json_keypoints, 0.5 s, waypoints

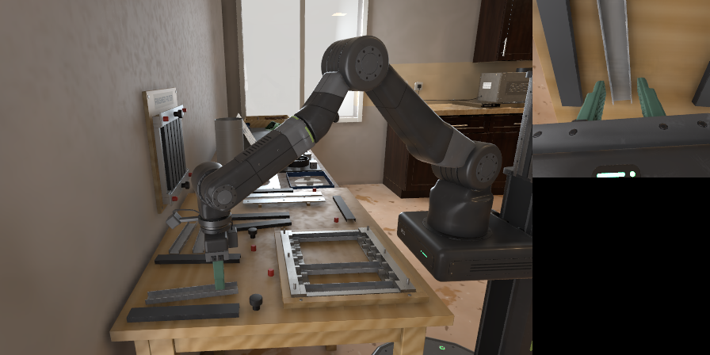R 690 165 37, 0 0 -100, 13 -99 0, 40. Base. Camera 591 824 464, -2 -96 -29, -100 3 -3
{"arm": {"points": [689.8, 165.7, 156.9, 685.7, 195.3, 36.8, 693.5, 135.3, 37.0]}, "base": [0.0, 0.0, 0.000]}

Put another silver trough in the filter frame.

{"arm": {"points": [695.6, 168.2, 157.2, 692.2, 198.2, 37.1, 699.9, 138.2, 37.2]}, "base": [0.0, 0.1, 0.000]}
